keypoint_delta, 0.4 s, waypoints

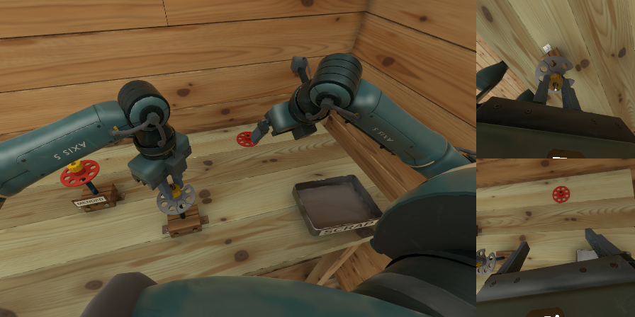R 93 323 406, -22 83 51, 91 -1 41, 110. L -143 390 291, -1 100 1, 49 0 87, 24. Base. Head -25 46. Camera 1354, 0 71 70, 100 0 0

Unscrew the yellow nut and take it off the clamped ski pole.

R500500500 L499501499475500481529500519 B500500500
